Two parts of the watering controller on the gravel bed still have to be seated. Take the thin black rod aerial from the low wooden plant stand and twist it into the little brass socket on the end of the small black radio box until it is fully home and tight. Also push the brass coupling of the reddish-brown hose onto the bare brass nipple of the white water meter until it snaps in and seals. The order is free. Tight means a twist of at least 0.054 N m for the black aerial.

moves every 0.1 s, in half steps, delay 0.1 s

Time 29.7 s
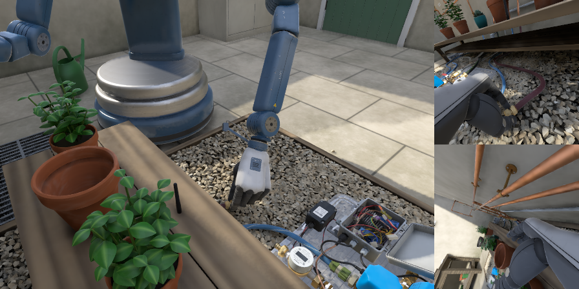C535 R366558382599499488489542410136t521484675i530648677m506649678r482650673l460647646e318570526 L508673403470595500507502600008t525455677i522415678m509436589r486440580l469440572e554534503

L516506502504528498500e464472432
L514512502504526498500e458494449
L507512505502520500500e461506464
Lt496476492
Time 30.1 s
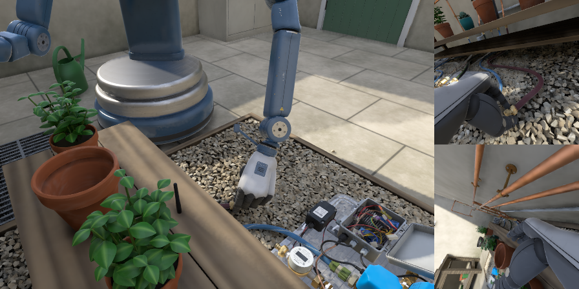C535 R366558382599499488489542410136t521484675i530648677m506649678r482650673l460647646e318570526 L511675404471595507526501597008t525455677i522415678m509436589r486440580l469440572e549528491

L500498502
L500498504502502498500
hold
hold
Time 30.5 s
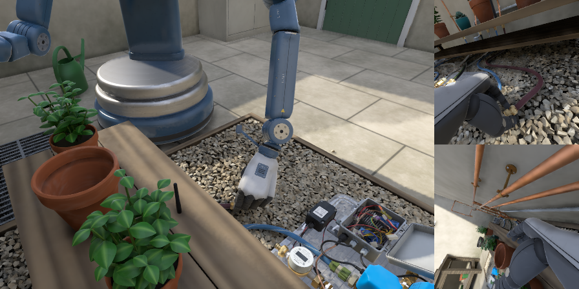C535 R366558382599499488489542410136t521484675i530648677m506649678r482650673l460647646e318570526 L512676404472595508528500596008t524455677i522415678m509436589r486440580l469440572e547528489

hold
L498496500
hold
L498496500
L498496500
hold
